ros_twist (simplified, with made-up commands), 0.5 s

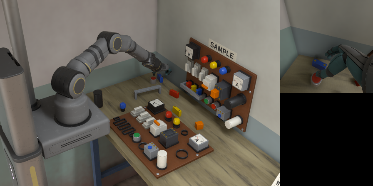R 668 241 55, 13 50 -86, 96 -28 -2, 57, tips 13 5 104, 18 75 105, 4 74 105. Base. Camera -361 -1138 1081, 45 70 -56, 84 -54 0

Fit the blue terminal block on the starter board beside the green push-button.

twist: {linear: {x: 0.003, y: 0.002, z: -0.006}, angular: {x: -0.01, y: -0.01, z: 0.00}}
gripper: {position: 0.039}
thumb: {thumb_x: 0.000, thumb_y: 0.012, thumb_z: 0.000}
index: {index_x: 0.000, index_y: -0.013, index_z: 0.000}
middle: {middle_x: -0.001, middle_y: -0.015, middle_z: 0.000}
cmd_vel: {linear: {x: 0.000, y: 0.000}, angular: {z: 0.000}}
